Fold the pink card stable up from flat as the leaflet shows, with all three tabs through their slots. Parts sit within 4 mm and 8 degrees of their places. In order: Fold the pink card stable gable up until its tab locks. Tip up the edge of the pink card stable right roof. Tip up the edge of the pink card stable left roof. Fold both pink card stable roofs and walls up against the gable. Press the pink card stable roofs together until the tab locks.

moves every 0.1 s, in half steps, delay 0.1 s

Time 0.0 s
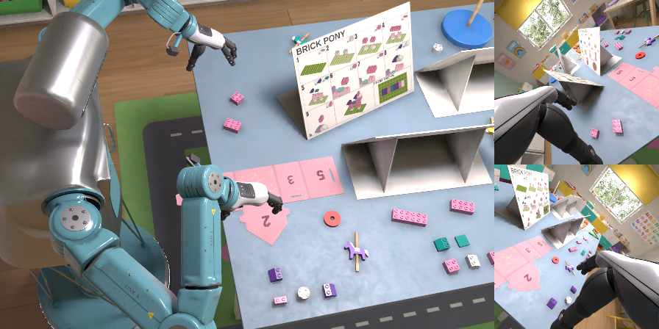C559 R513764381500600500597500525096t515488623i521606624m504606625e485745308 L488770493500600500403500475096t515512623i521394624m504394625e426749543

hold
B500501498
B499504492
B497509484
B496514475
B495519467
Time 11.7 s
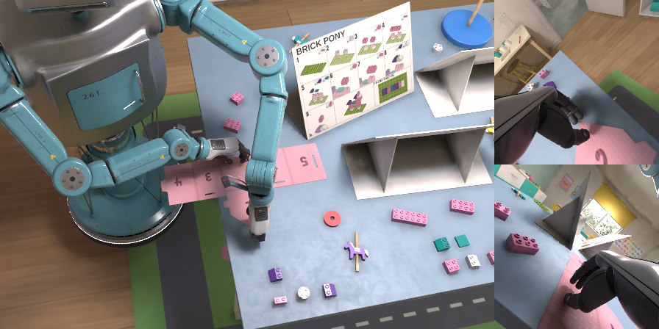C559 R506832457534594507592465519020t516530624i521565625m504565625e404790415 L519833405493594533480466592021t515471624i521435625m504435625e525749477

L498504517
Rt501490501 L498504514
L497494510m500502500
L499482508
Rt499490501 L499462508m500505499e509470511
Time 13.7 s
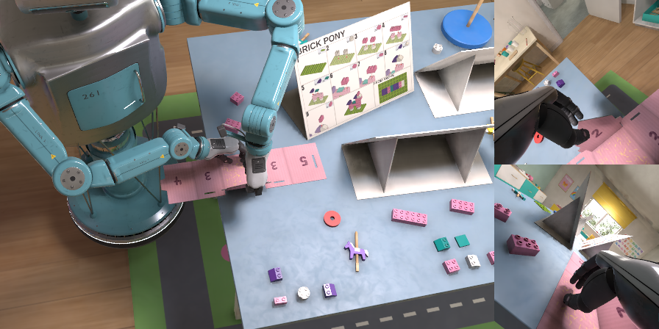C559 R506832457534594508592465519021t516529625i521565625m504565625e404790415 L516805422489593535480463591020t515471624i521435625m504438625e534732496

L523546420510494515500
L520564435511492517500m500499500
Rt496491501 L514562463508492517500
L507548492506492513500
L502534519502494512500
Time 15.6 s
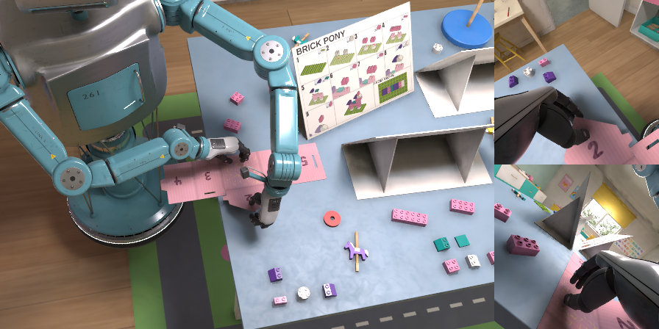C559 R506832457534594508592465519021t515529624i521565625m504565625e404790415 L519823411465584542482450585021t515471624i521435625m504435625e527748480

hold
L501500502t500495500i500505500m500505500
L497498505
L495496507498500501500t500495500i500506500m500505500e507488509
L498492507497500500500t500495500i500506500m500505500
L499482511494500499500t500495500i500506500m500505500
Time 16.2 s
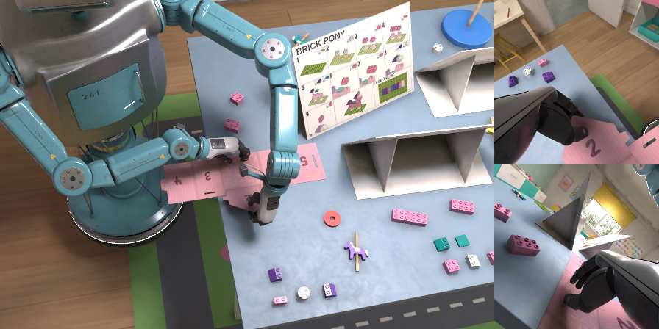C559 R506832458534594508592465519021t515529624i521565625m504565625e404790415 L518823412465584541482451585010t516466625i521441626m504441625e528747481

L497470522492500499500t499495500i500506500m500505500
L493462533489500499500t499495500i500506500m500505500
L492462542488500497500t500495500i500502500m500505500
L492466547485500497500t501495498i499505498m500501499
L490474552486500498500t502485494i499512495m500503498
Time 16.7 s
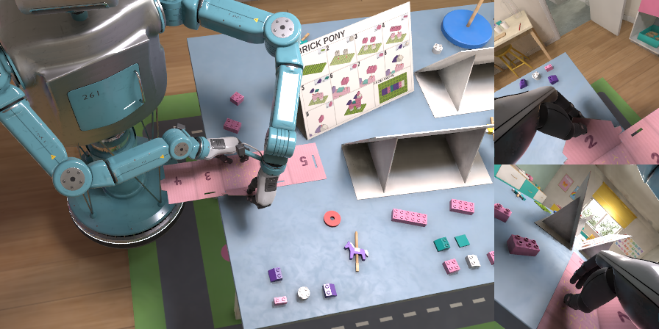C559 R506832457534594508592465519021t515529624i521565625m504565625e404790415 L517814420467588533481459589000t515461625i521447626m504448626e533741493

L490482554489500499500t503475488i499515492m500505496
L490490552489500499500t503473487i499514492m500506496e511488565
R499510493 L491498546489500499500t503474488
R499502493 L490502539492500499500t501475489
R499490493 L492508529496500501500m500505498
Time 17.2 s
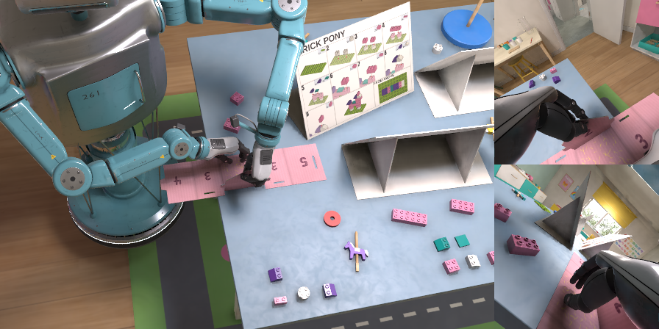C559 R506832457534594508592466519021t515529624i521565625m504565625e404790415 L514810432469593522479471594000t517461624i527451624m504448623e538738512

R499476496 L495512519498502501500t501475488
R487466493500500497500t501501500 L497514512
R462462484501500494500t503506499
R434464471503500490500t503507499
R413470465503500488500e408512448
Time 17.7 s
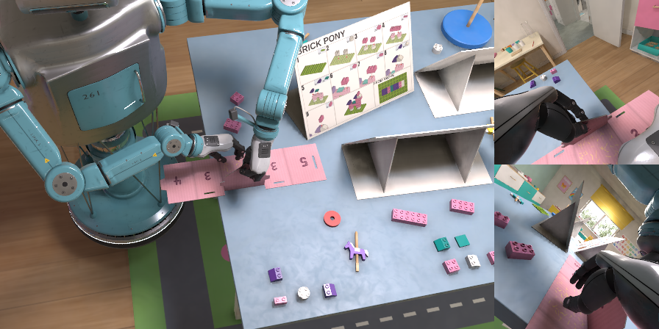C559 R501825455536593507591463519024t514526625i521565625m504565625e400789411 L513810435469593519480474594000t517461624i527451624m504448624e538738517

R402478460503500488500 Lt502474489i493514494
R396486460503500488500
R395494458503500488500 L500514503t503473488i495514493m501506497
R395502458503500488500 Li500514493
R396512460504498486500
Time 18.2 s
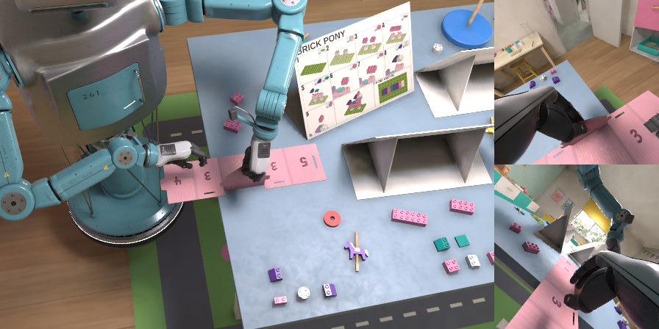C559 R475820444547588509586452518021t515529624i521565625m504565625e371793400 L513810435469593519480474594000t516461624i520450625m504448624e538738517

R398524461504498486500
R414534466503500490500
R440540476501500494500
R469534487
R488522494 Lt502474488
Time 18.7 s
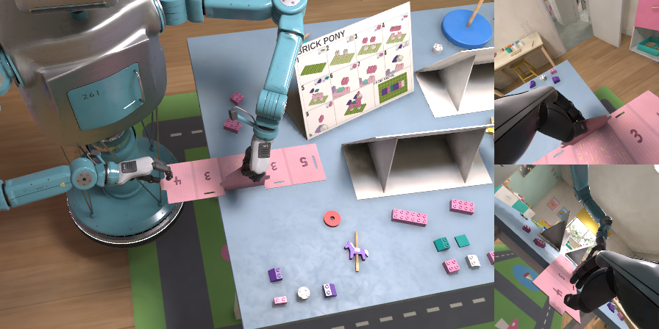C559 R453827436555583512581444517021t515529624i521565625m504565625e341791401 L513810435469593519480474594000t516460624i521449625m504447624e538738517

hold
R502504499
hold
hold
hold
R502514503
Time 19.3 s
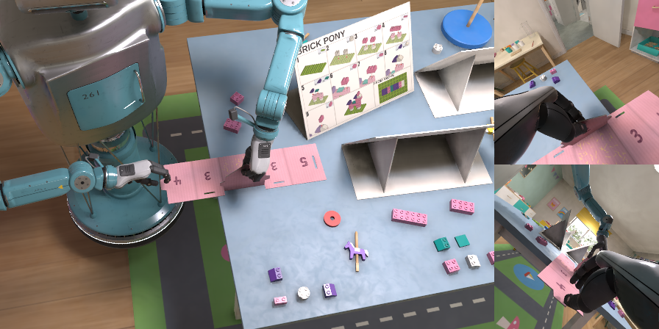C559 R453829436555583511581444517021t515529624i521565625m504565625e340791402 L513810435469593519480474594000t516460624i521449625m504447624e538738517

R505526506501502502500
R511522507
R515508503
R517502502
R514498502
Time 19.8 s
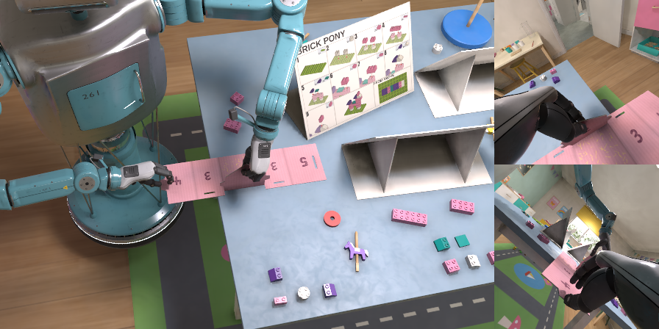C559 R455832437554583511582444516022t515528625i521565625m504565625e342794404 L513810435469593519480474594000t516460624i521449625m504447624e538738517

R508490501
R506478501t501505499
R506466501t501507499
R511454501e513484477
R521444504t501509498e526484474
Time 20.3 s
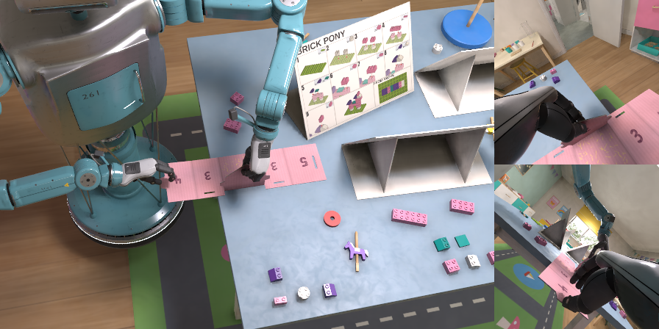C559 R456827437554583511582445516026t515524625i521565625m504565625e343793402 L513810435469593519480474594000t516460624i521449625m504447624e538738517

R532440505e537486476
R545442508t500510498e551490480
R554448510t500510498e564494484
R564458513t500509498e574498490 Lt501474488
R564470513
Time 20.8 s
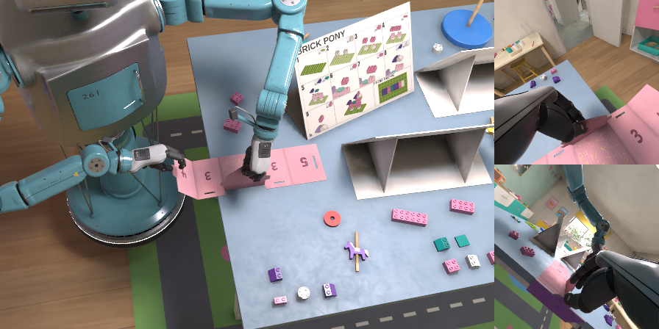C559 R465812439554583511582445516017t515532623i521565625m504565625e354789396 L514810435469593519480474594000t516460624i521449625m504447624e538738517

R542482508
R512492503t500499501
R478504495t500498501
R454510491t500497501
R439514487500500497500t500497501
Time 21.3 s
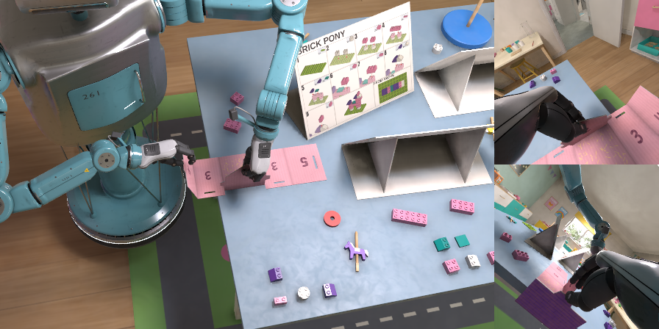C559 R469810440554583511582445516016t515534623i521565625m504565625e361789395 L513810435469593519480474594000t516460624i521449625m504447624e538738517

R435520486t500496501
R436542487
R446562490
R469558494499500498500
R496542498t500499500
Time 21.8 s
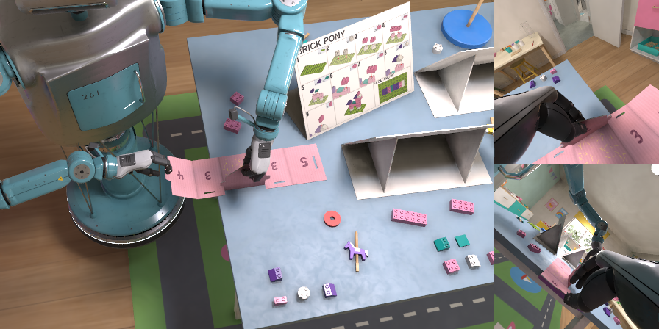C559 R453820437555582511581443516020t515530624i521565625m504565625e342789398 L513810435469593519480474594000t515460624i521449625m504447624e538738517

R528534506
R549534510
R553532509
R545526508
R531518506
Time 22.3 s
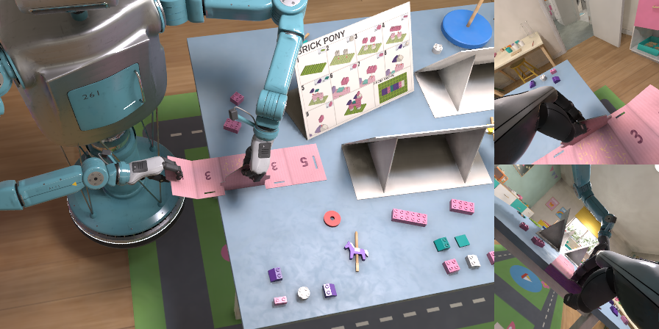C559 R462829439556582511580443516021t515529624i521565625m504565625e348795403 L513810435469593519480474594000t515460624i521449625m504447624e538738517

R517510502
R506504501
hold
hold
R502500499
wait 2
R504494502503500500500t500505500i500495500m500496500
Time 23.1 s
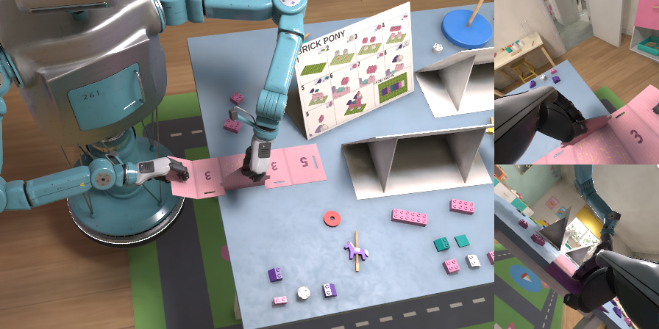C559 R465831439556582511580443516021t515529624i521565625m504565625e352797404 L513810435469593519480474594000t515460624i521449625m504447624e538738517

R510484503
R515470503500500503500t500505500i500494500m500495500 Lt500474488i499514494m501506498
R518458503499500506500t500504500m500495500
R528444506499500508500t500506498i500495498m500498499e549470466
R540436509499500511500t501515495i499490496m500496498 Li493514493m500505498
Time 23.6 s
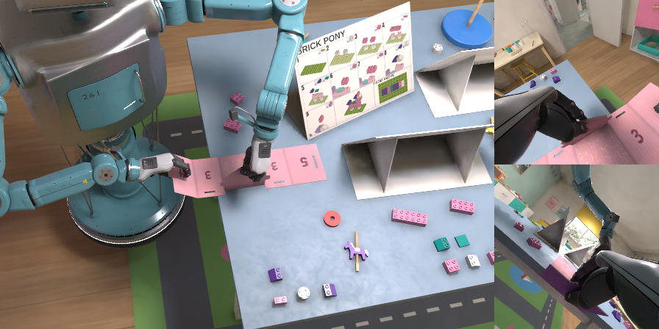C559 R468825440554583511582444516010t515534625i521559626m504559625e356795401 L514810435469593519480474594000t516461624i526450625m505448624e538738517

R554434510497500512500t502517494i499489496m500496498
R564440513497500512500t501512496i500493498
R568450515497500512500t501509497 L500514503503500500500
R567460513497500512500t501507497
R561472513497500510500t501506498i499495498m500500501
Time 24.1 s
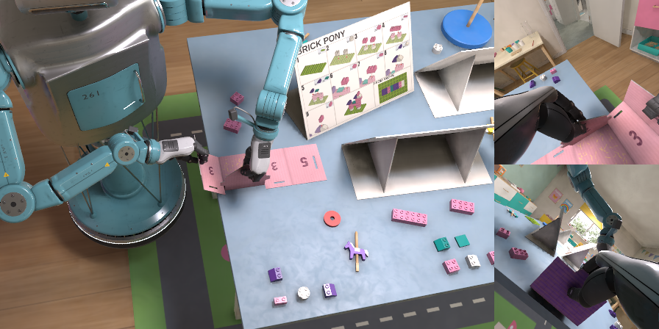C559 R481809443545589509587454517000t515541623i521554624m504555623e378786395 L513810435469593519480474594000t515460624i523450625m505447624e538738517

R556484509499500508500t501504499i499497499m500501501 Lt502474488
R547494508499500508500t500503499
R541500506498500507500i500498499m500501500
R532506505t501501500i500498500
R522508503m500501500
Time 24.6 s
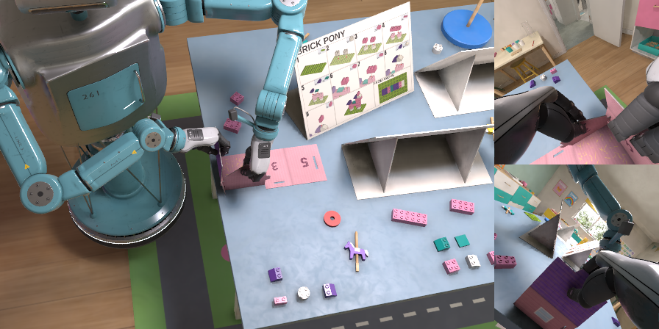C559 R494803445537593508591462518000t515541623i521555624m504556624e395778397 L513810435469593519480474594000t515460624i523450625m505447624e538738517

R516508500i500497499
R511508501
R507508499i500499499 Lt503474488
Ri500499500
Rt501504499i500498500
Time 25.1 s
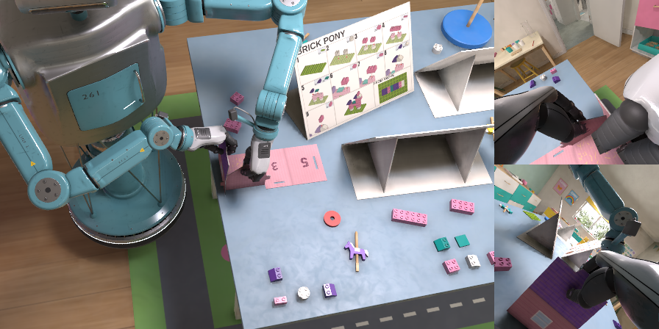C559 R498803446536593508591463518002t515538623i521554624m504557624e398777398 L513810435469593519480474594000t515460624i523450625m505447624e538738517

Rt501505499i500497499
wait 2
R493506498502510499500t501510496i500494498m500498499 L501510504t502486495i498508497m500503499
R486506496502520499500t502519493i499489496m500495498e489524509 L501506504t500499500i500501500m500501500
R489506496500516497500t503521491i499487495m500494498 L500502503t500501500i500499500m500499500
R496508498499508498500i499486494m500495498 L501496502t500501500i500499500m500498500
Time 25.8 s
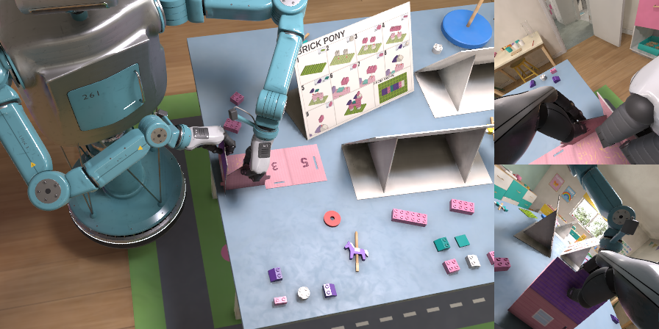C559 R496804446537593506592463511000t515541623i521554624m504556624e397779399 L513810435469593520480473594000t515461624i523449625m505447625e538738517

R499512498500502500500i499485493m501493497 L503486500t500501499i500498499m500498499
R500514497 L507474499t500502499i500498499m500497499
L514456502t500509500i500487500m500492500
L522446505500496500500t500510500i499488500m500492501
L545456518503478498500t500506500m500494501
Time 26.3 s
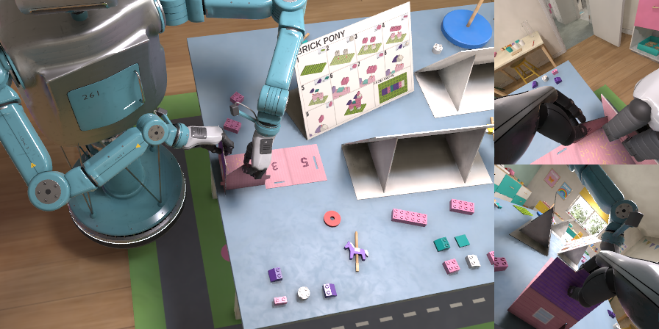C559 R496804446538593504592462509000t516542622i522553624m505556624e397780400 L515804436469593520480473594008t515466624i523444625m505442624e538737519

L566478534505456493500
L586494547507440492500t500499501i499500501e494492553
L594506553509432493500e493498549
L598516555512430493500m500499500
L596528554512430493500
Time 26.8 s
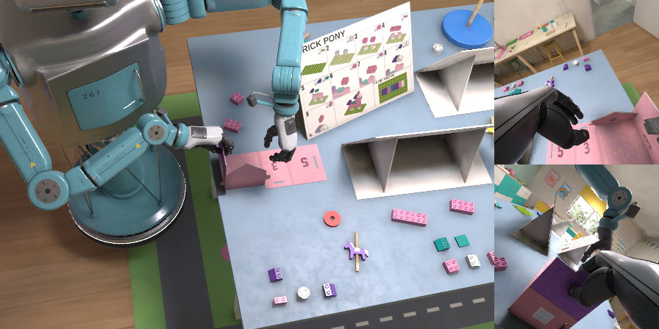C559 R496804446538593504592462509000t516542622i522553624m505556624e396780400 L532798445467594511443471577021t515471624i522435626m505436625e537735531

L594536553511432494500
L590546551512432496500
L586556549514430499500
L579564544514430499500e505506478
L570578539513434500500e507510467
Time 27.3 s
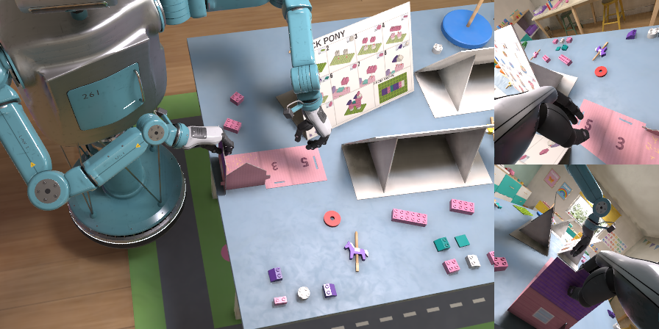C559 R496804446538593504592462509000t516542622i522553624m505556624e396780400 L556808458466594500409467524021t515471625i521436626m504435625e536738535

L556584532511440501500e508516455
L536578523507462502500
L519560511
L507536502
L502518499
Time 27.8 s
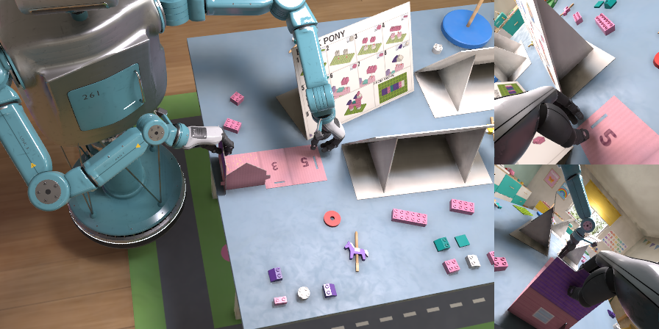C559 R496804446538593504592462509000t516542622i522553624m505556624e397780400 L569827466466594493408465483021t515471625i521436626m504435625e537742526

hold
hold
hold
R499514498 L503518500502500499500
R499516498 L501532502
